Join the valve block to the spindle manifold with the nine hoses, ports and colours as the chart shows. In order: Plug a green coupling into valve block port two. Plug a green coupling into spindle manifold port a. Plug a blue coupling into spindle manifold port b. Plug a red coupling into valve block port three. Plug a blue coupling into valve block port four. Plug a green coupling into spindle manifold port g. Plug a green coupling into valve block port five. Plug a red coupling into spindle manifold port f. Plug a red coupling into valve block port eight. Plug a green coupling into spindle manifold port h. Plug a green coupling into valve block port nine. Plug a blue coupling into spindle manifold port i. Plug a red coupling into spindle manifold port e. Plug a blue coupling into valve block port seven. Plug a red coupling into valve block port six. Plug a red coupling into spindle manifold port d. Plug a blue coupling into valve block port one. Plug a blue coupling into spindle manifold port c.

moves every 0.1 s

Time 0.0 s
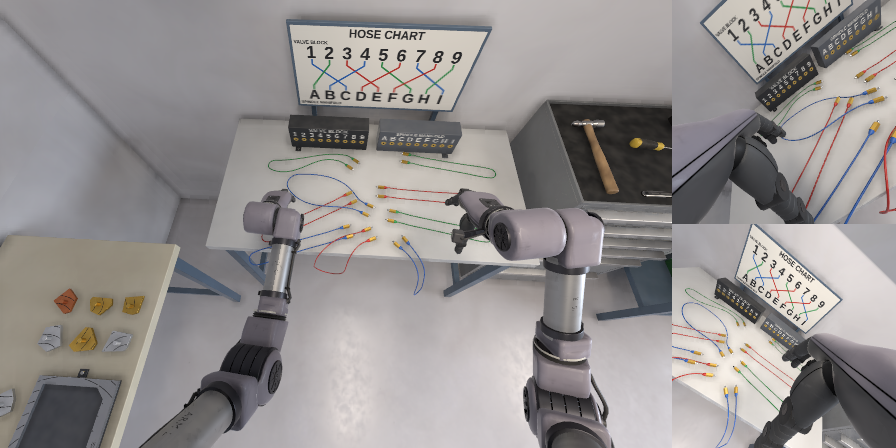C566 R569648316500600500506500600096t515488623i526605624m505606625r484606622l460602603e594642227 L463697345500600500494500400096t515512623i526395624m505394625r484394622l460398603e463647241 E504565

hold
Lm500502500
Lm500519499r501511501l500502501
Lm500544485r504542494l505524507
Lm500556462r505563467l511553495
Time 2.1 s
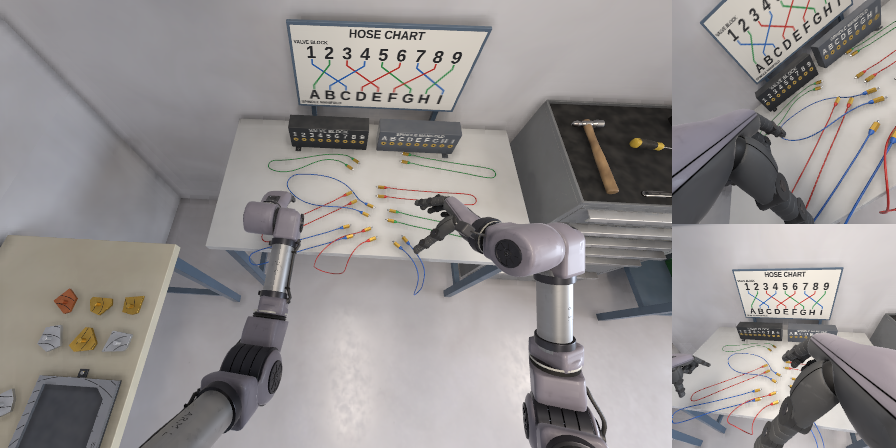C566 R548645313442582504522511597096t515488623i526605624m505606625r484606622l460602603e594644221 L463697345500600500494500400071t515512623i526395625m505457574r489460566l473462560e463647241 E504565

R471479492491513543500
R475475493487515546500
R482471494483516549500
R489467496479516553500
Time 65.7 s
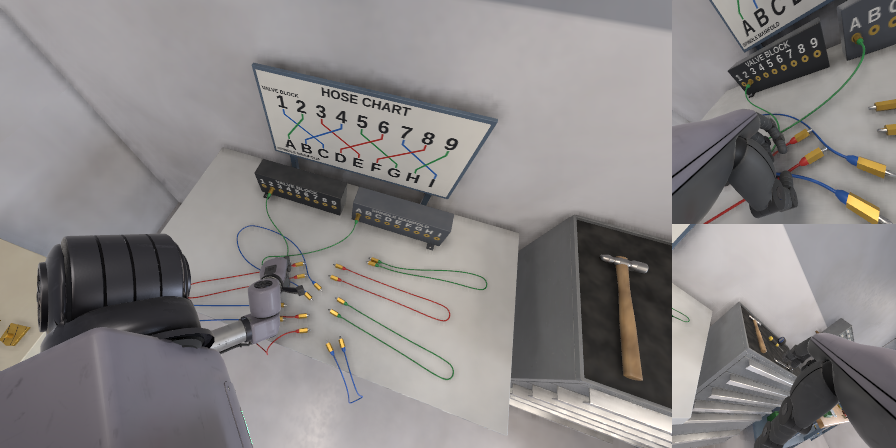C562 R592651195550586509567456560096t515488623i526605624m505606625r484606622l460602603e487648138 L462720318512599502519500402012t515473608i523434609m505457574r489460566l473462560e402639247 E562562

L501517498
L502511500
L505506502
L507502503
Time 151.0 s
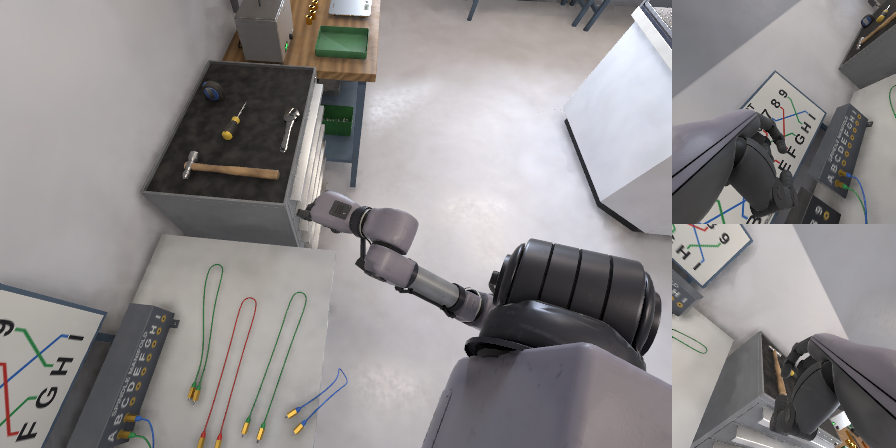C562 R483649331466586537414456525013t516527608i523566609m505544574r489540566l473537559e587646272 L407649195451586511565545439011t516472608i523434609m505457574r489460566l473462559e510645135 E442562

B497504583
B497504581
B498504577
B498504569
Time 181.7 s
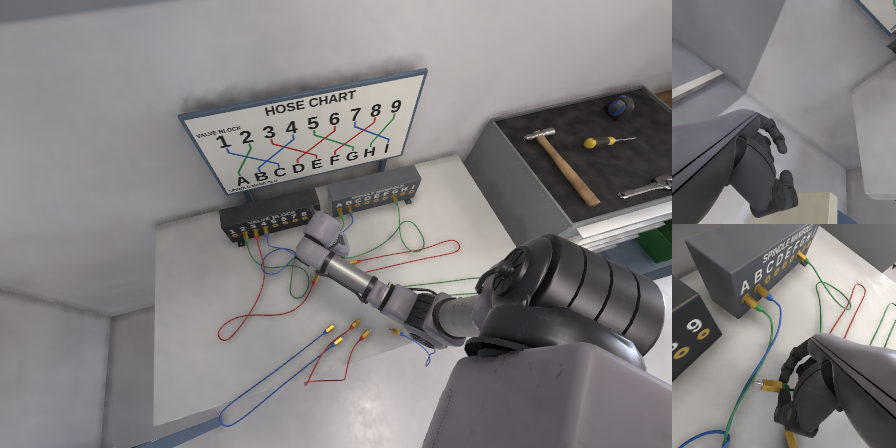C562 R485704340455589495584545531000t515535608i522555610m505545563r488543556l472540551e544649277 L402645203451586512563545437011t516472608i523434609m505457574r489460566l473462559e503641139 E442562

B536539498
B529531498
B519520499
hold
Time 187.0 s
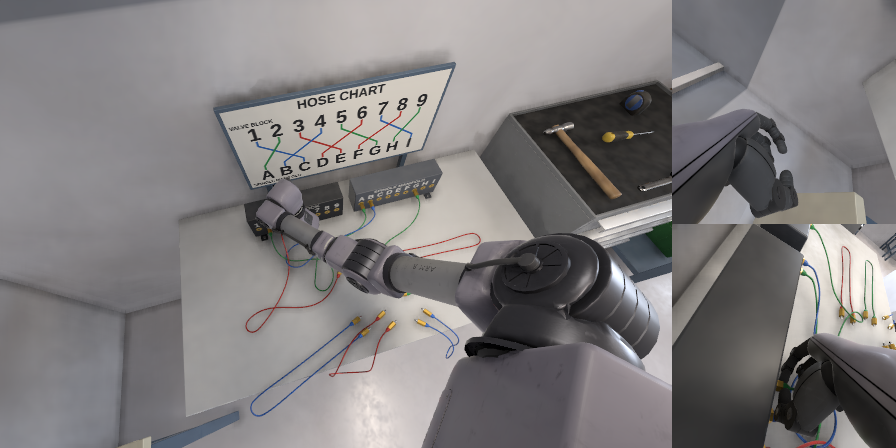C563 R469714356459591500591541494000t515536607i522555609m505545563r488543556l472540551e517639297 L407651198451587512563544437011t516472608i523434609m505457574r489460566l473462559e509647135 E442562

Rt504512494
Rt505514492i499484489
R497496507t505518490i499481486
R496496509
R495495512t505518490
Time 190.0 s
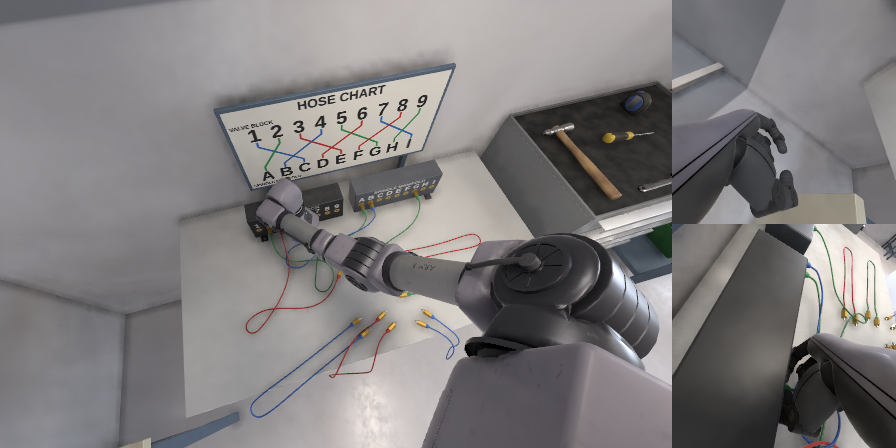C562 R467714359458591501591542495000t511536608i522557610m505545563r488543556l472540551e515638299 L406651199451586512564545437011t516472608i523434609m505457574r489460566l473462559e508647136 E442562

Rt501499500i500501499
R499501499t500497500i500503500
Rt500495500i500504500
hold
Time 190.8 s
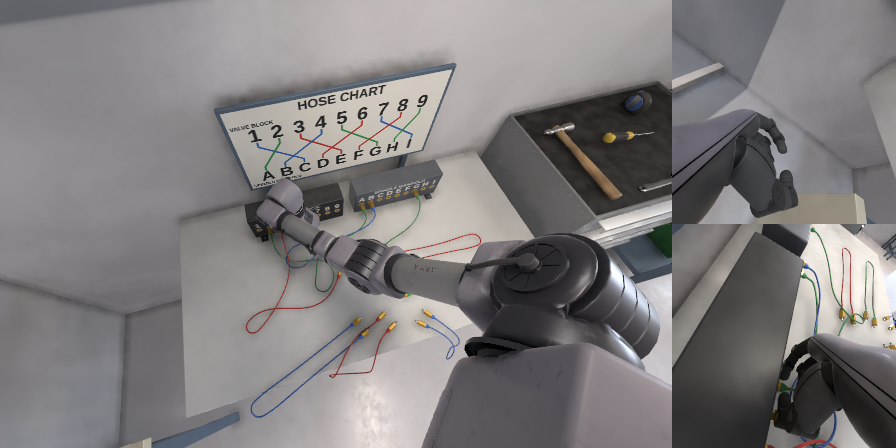C562 R467712357458591501591542495006t514532608i522562610m505543568r489541560l472539554e516640299 L406651199451586512564545437011t516472608i523434609m505457574r489460566l473462559e508647136 E442562

R510481489500498500500t502497500i500503500r500499506l500499504
R515478482501495499500t501495500i500504500m500501504r500500504l500499504
R523481479503489499500t501496500m500500502r500500503l500499504
R531486478505482498500m500500502
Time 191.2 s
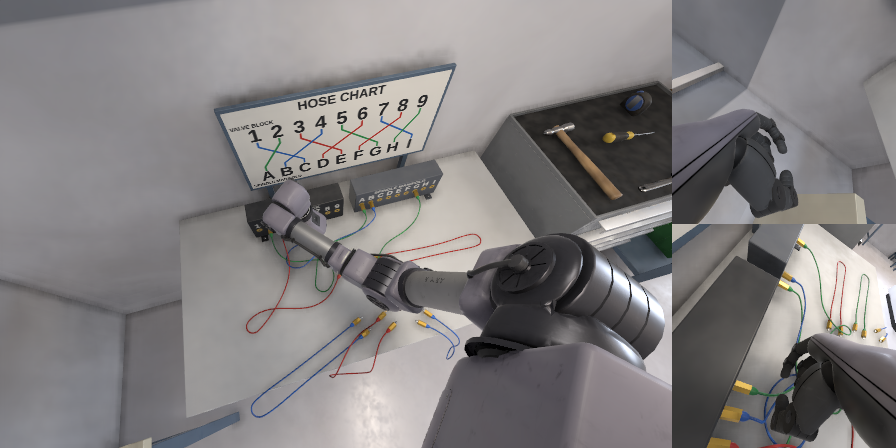C562 R475704351459591499591541507012t515528608i523565610m505543573r489540565l473538559e526647292 L406651199451586512564545437011t516472608i523434609m505457574r489460566l473462559e508647136 E442562

R540493480506475497500l500499501
R545499482508469496500
R549503484509465496500
R551504483509464496500
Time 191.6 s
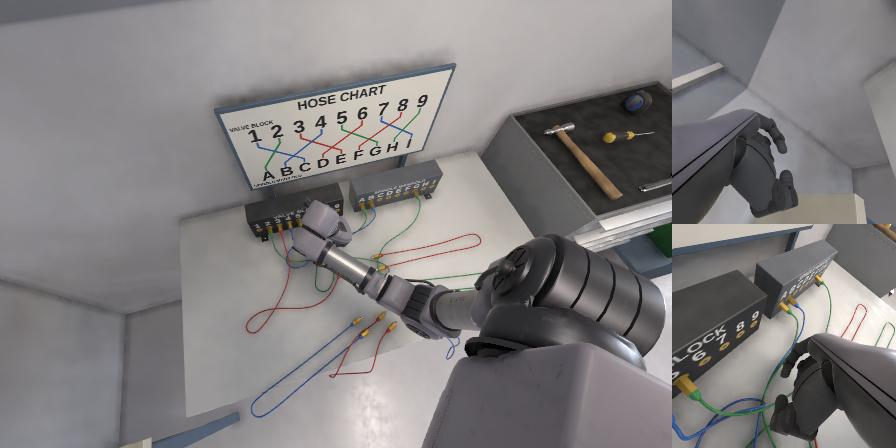C562 R494703343466594493580533549012t515527608i523566610m505543574r489541566l473537559e547654279 L406651199451587512564544437011t516472608i523434609m505457574r489460566l473462559e507647136 E442562

R549503484509465496500
R547503485509467496500
R546503485509467497500
R548504485509466497500
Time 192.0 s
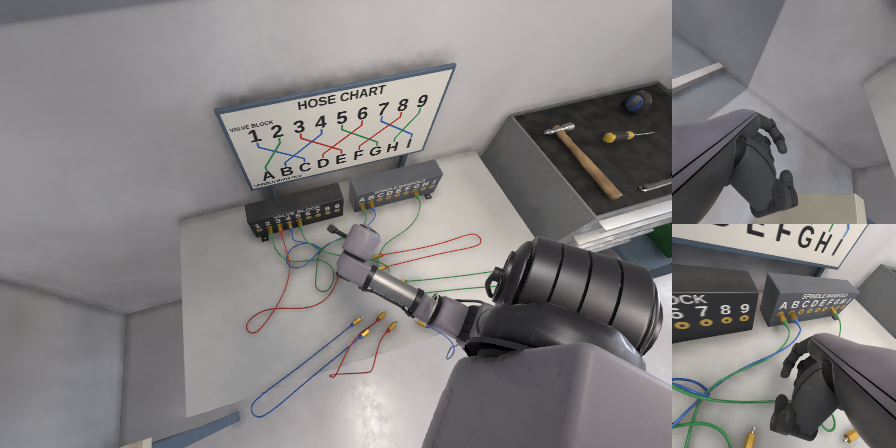C562 R514704337475596490548521585012t515528608i523566610m505543574r489541566l473537559e573653268 L406651199451586512564545437011t516472608i523434609m505457574r489460566l473462559e507647136 E442562

R550503484509466496500
R550503484509466496500
R547503484509466497500
R547504485509466497500
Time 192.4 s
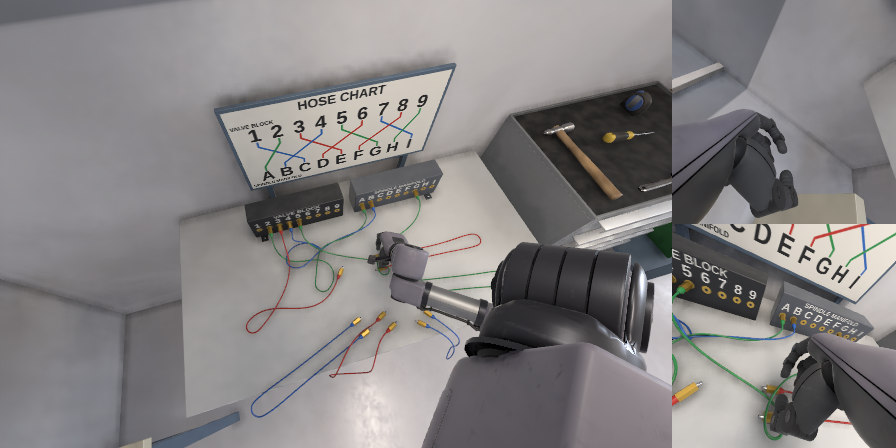C562 R532706331484598493508509599012t515528608i523566610m505543574r489541566l473537559e604639264 L406651199451586512564545437011t516472608i523434609m505457574r489460566l473462559e507647136 E442562

R539507488507472498500
R530510493505479499500
R518513498503487500500
R508514503502494500500
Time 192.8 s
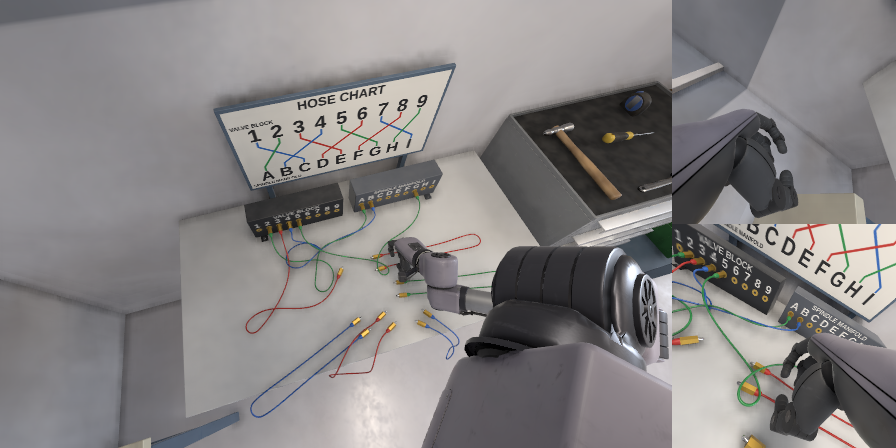C562 R545710328488599497475500597012t515527608i523566610m505543574r489541566l473537559e619625267 L406651199451586512564545437011t516472608i523434609m505457574r489460566l473462559e507647136 E442562

R502513505501498500500
R499509504
R500505503
hold
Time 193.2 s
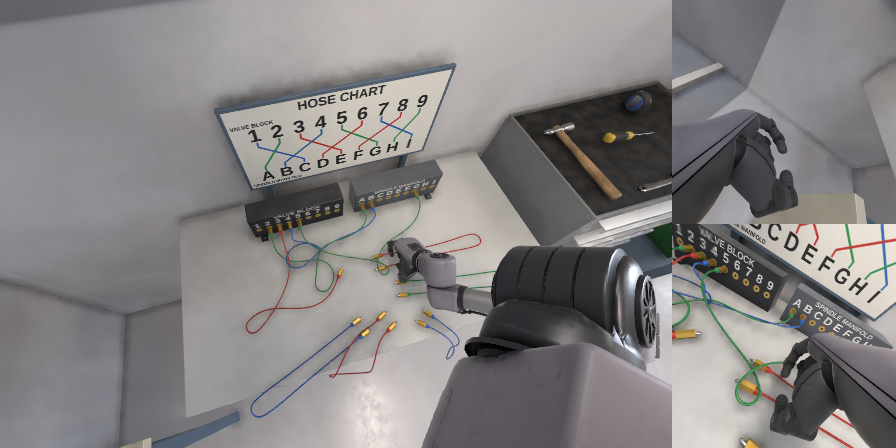C562 R545713330488599497475500597012t515527608i523566610m505543574r489541566l473537559e617626268 L406651199451586512564545437011t516472608i523434609m505457574r489460566l473462559e508647136 E442562

hold
hold
R501503500500504500500
R503507501500509500500
R504514501500516500500
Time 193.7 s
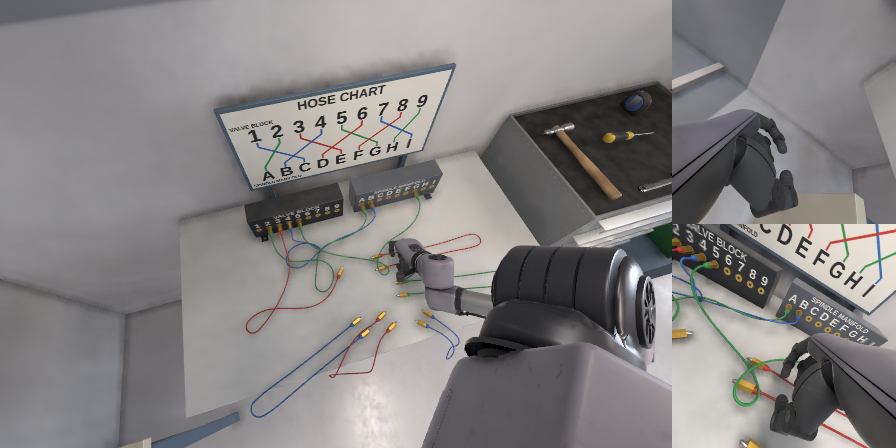C562 R546715330488599498483500598012t515527608i523566610m505543574r489541566l473537559e616628267 L406651199451586512564545437011t516472608i523434609m505457574r489460566l473462559e508647136 E442562

R505518501500519500500
R504520501500515500500
R503518501500508500500
R501514501500504500500
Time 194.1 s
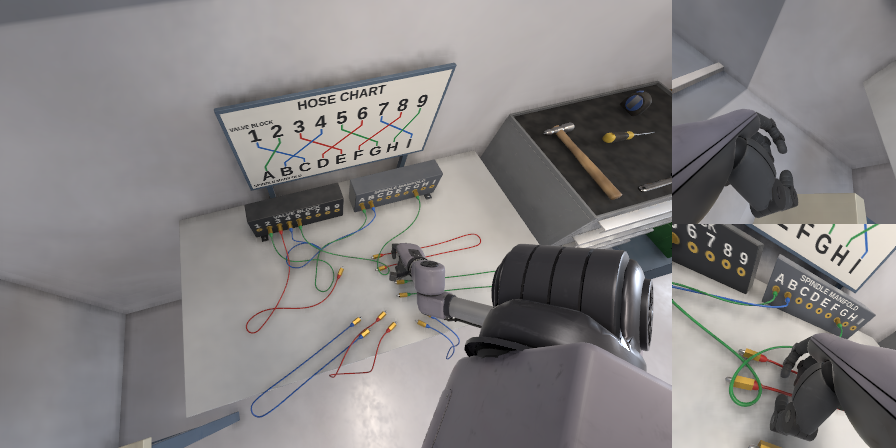C562 R548723331487599500501500600012t515527608i523566610m505543574r489541566l473537559e610634262 L406651199451586512564545437011t516472608i523434609m505457574r489460566l473462559e508647136 E442562

R499510499
R495505498
R493502498
R489500497
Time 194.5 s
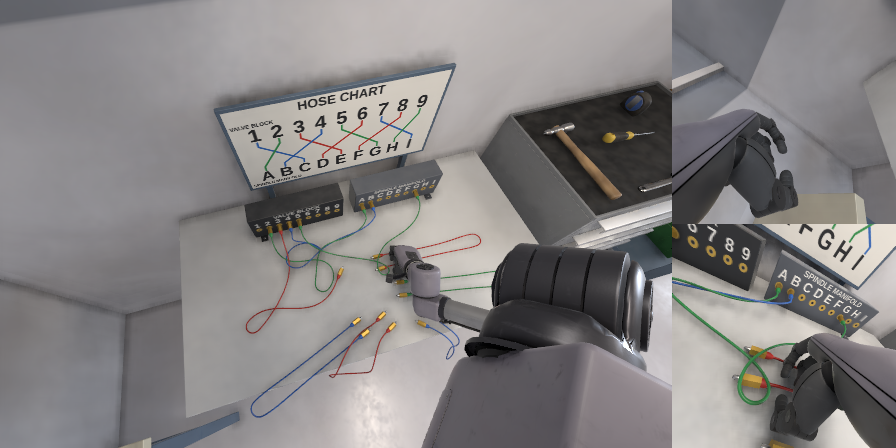C562 R546725330488599500502500600012t515527608i523566610m505543574r489541566l473537559e607636261 L406651199451586512564545437011t516472608i523434609m505457574r489460566l473462559e508647136 E442562

R487500496
R486499496
R487500496
R488500496
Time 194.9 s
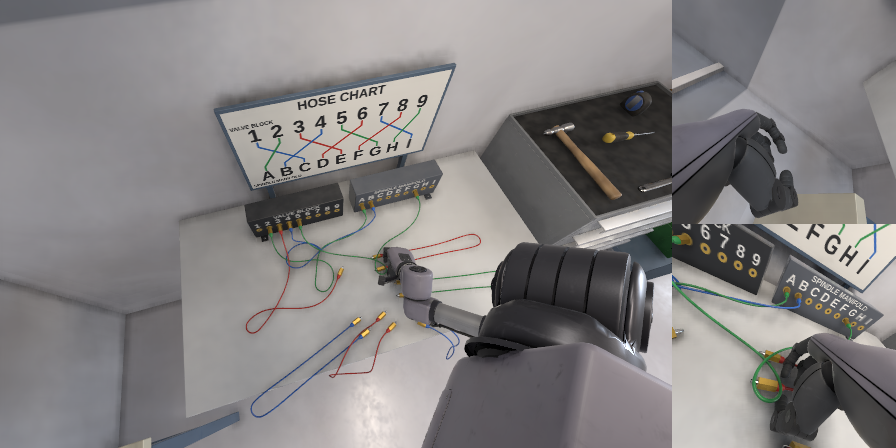C562 R540725328488599500502500600012t515527608i523566610m505543574r489541566l473537559e602639258 L406651199451586512564545437011t516472608i523434609m505457574r489460566l473462559e508647136 E442562

R488500497
R490500497
R493500498
R499501500
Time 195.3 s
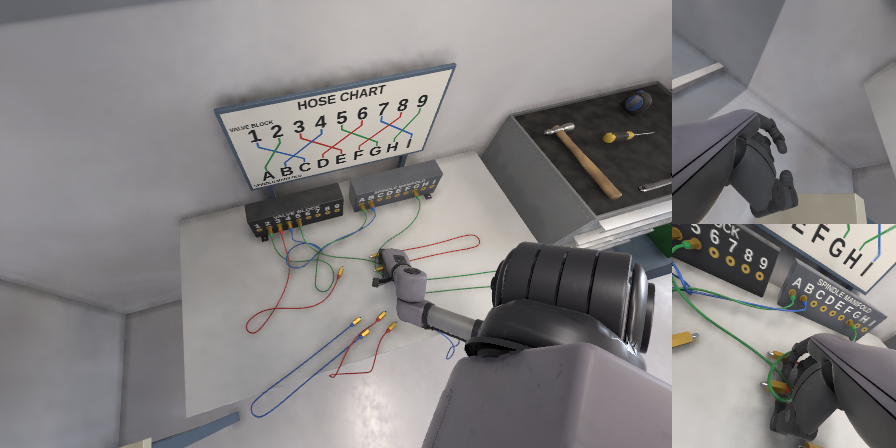C562 R536725327488599500502500600012t515527608i523566610m505543574r489541566l473537559e599641256 L406651199451586512564545437011t516472608i523434609m505457574r489460566l473462559e508647136 E442562

R504501502
R508501503
R509501502
R507502501
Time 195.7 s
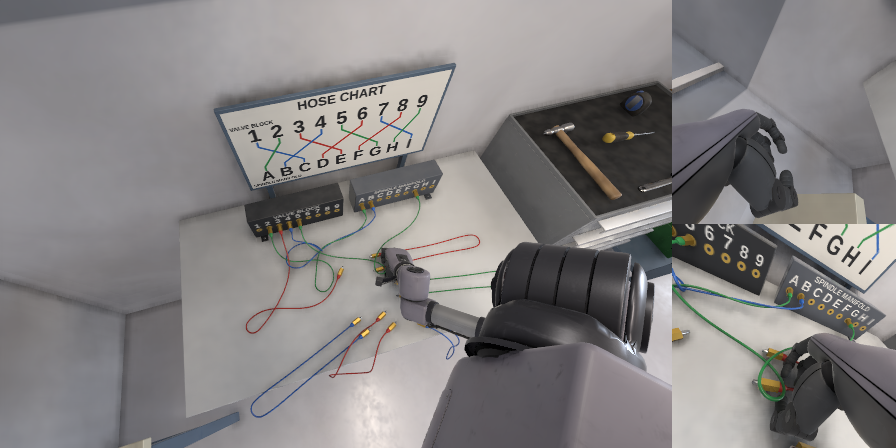C562 R539725328488599500502500600012t516528608i523565610m505543574r489541566l473537559e601640257 L406651199451586512564545437011t516472608i523434609m505457574r489460566l473462559e508647136 E442562

R504502501
hold
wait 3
R500500499
R497500498500499500500
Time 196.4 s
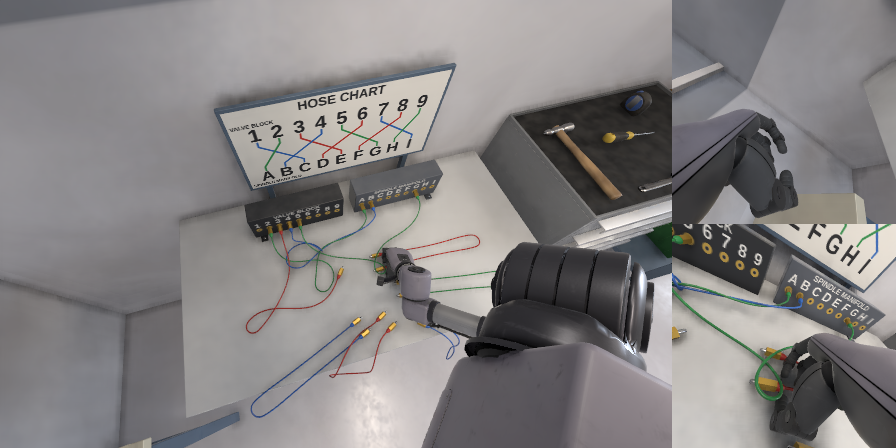C562 R540725328488599500502500600012t516528608i523565610m505543574r489541566l473537559e601640258 L406651199451586512564545437011t516472608i523434609m505457574r489460566l473462559e508647136 E442562

R494500498500498500500t499499501
R494501498500498500500
R496501499
R499502499
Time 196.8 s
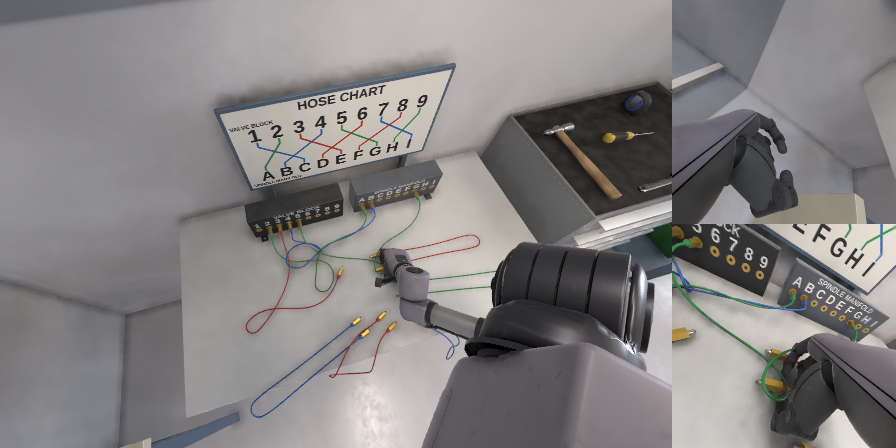C562 R538725328488599500500500600012t515528608i523565610m505543574r489541566l473537559e600640257 L406651199451586512564545437011t516472608i523434609m505457574r489460566l473462559e508647136 E442562

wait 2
Rt501501500i500498500
Rt501504500i500495500
hold
Ri500495500
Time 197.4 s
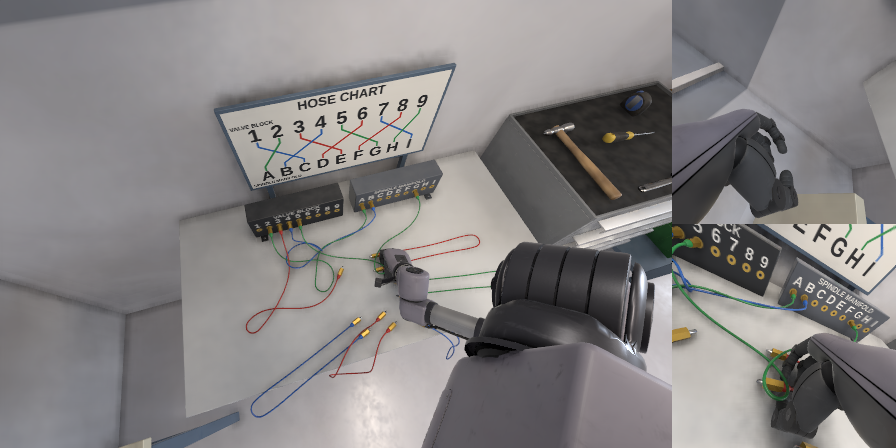C562 R538725327488599500500500600007t515531608i522561609m505543574r489541566l473537559e600640257 L406651199451586512564545437011t516472608i523434609m505457574r489460566l473462559e508647136 E442562

R500501500t500502500i499495500
Ri500495500
Rt500502500i500495500
Rt500499500i500499500
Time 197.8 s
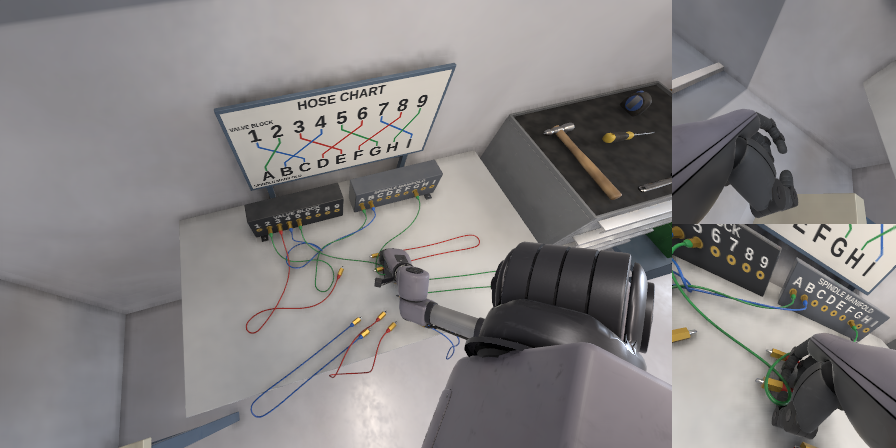C562 R538725327488599500500500600003t515532608i522556609m505543574r489541566l473537559e600640257 L406651199451586512564545437011t516472608i523434609m505457574r489460566l473462559e508647136 E442562

Rt501504499i500496498m500500499r500500499
Rt501508497i499493496m500500497r500500497l500500498
Rt501511497i499491495
Ri499491495m500500497r500500497l500500497
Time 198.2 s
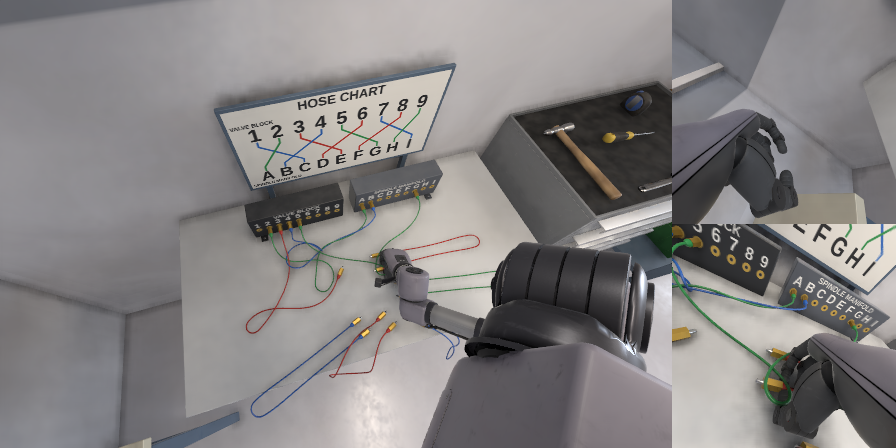C562 R538726327488599500500500600000t515534607i522554609m505544572r489541563l473537558e600640257 L406651199451586512564545437011t516472608i523434609m505457574r489460566l473462559e508647136 E442562

Rm500500497r500500497
R500499500t502509497m500500497l500500498
R500497500m500500497r500500497l500500498
R501493500t502510496i499491495m500500497r500501497l500500498
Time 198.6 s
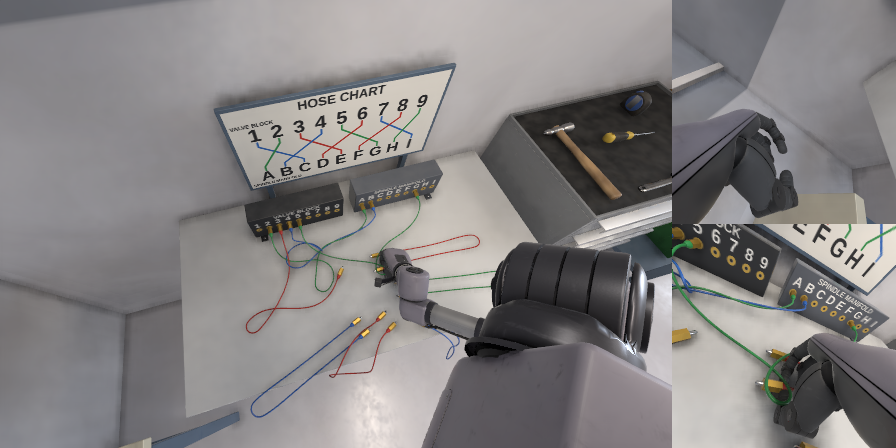C562 R538725327488599500500500600000t514534608i522554609m505544568r489541560l473537555e600640257 L406651199451586512564545437011t516472608i523434609m505457574r489460566l473462559e508647136 E442562

R502489501
R505486502m500500497r500501497l500501498
R508485503
R512486504
